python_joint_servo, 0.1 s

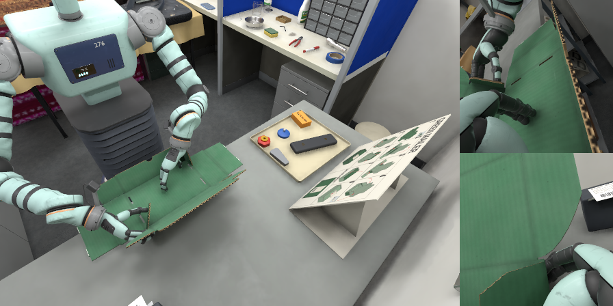R joints 39 38 -28 85 79 -36 60, 616 -120 861, 10 88 -46, 99 -14 -5, 54, tips 13 6 105, 18 73 106, 3 72 105. L joints 46 19 -27 96 77 -94 10, 508 18 833, 1 -2 -100, -43 90 -2, 81, tips 14 8 103, 18 -89 104, 3 -90 105. Torso joints 213. Base. Camera 969 -150 1484, -49 44 -75, 65 76 3
right.servo_j([0.684, 0.669, -0.485, 1.491, 1.382, -0.637, 1.041])
right.gripper.move(0.054)
right.move_thumb(0.013, 0.006, 0.105)
right.move_index(0.018, 0.073, 0.106)
right.move_middle(0.003, 0.072, 0.105)
left.servo_j([0.795, 0.334, -0.478, 1.667, 1.337, -1.642, 0.178])
left.gripper.move(0.081)
left.move_thumb(0.014, 0.008, 0.103)
left.move_index(0.018, -0.089, 0.104)
left.move_middle(0.003, -0.090, 0.105)
torso.move(0.213)
base.move(0.000, 0.000, 0.000)

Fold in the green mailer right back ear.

right.servo_j([0.664, 0.661, -0.488, 1.496, 1.399, -0.574, 0.887])
right.move_thumb(0.012, 0.006, 0.104)
right.move_index(0.018, 0.072, 0.105)
left.servo_j([0.794, 0.328, -0.485, 1.645, 1.325, -1.639, 0.177])
left.move_thumb(0.016, 0.006, 0.103)
left.move_index(0.018, -0.089, 0.105)
left.move_middle(0.001, -0.091, 0.105)
